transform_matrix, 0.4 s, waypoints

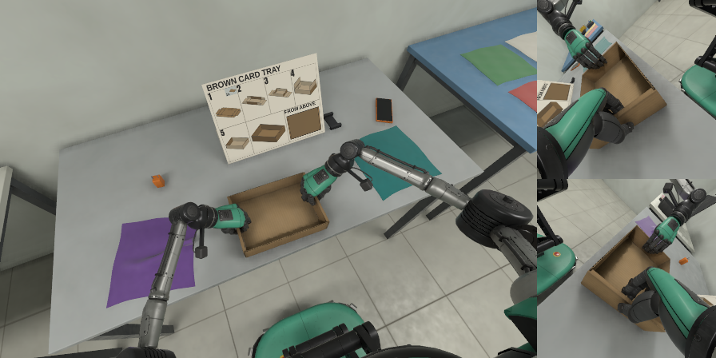R 502 -131 851, 0 -1 -100, -9 100 -1, 4, tips 16 34 124, 23 54 125, 5 52 125, -13 51 121, -27 52 108. L 497 136 830, 0 -4 -100, 4 100 -4, 3, tips 15 -39 123, 16 -57 124, 3 -57 123, -12 -57 120, -28 -57 110. Base. Camera 201 111 1601, 49 -15 -86, -34 -94 -4
right matrix: -0.996 -0.087 0.001 0.502 -0.087 0.996 -0.007 -0.131 -0.001 -0.007 -1.000 0.851; gripper: 0.004; thumb: 0.016 0.034 0.124; index: 0.023 0.054 0.125; middle: 0.005 0.052 0.125; ring: -0.013 0.051 0.121; little: -0.027 0.052 0.108
left matrix: -0.999 0.045 0.002 0.497 0.045 0.998 -0.037 0.136 -0.003 -0.037 -0.999 0.830; gripper: 0.003; thumb: 0.015 -0.039 0.123; index: 0.016 -0.057 0.124; middle: 0.003 -0.057 0.123; ring: -0.012 -0.057 0.120; little: -0.028 -0.057 0.110
base: 0.000 0.000 0.000

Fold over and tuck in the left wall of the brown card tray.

right matrix: -0.996 -0.083 -0.005 0.502 -0.083 0.996 -0.009 -0.131 0.006 -0.008 -1.000 0.851; gripper: 0.000; thumb: 0.014 0.062 0.112; index: 0.020 0.041 0.121; middle: 0.005 0.042 0.120; ring: -0.012 0.048 0.120
left matrix: -0.999 0.034 -0.008 0.497 0.034 0.999 -0.037 0.136 0.007 -0.037 -0.999 0.826; gripper: 0.007; thumb: 0.015 -0.036 0.123; index: 0.016 -0.059 0.124; middle: 0.003 -0.059 0.123; ring: -0.012 -0.061 0.120; little: -0.028 -0.060 0.110
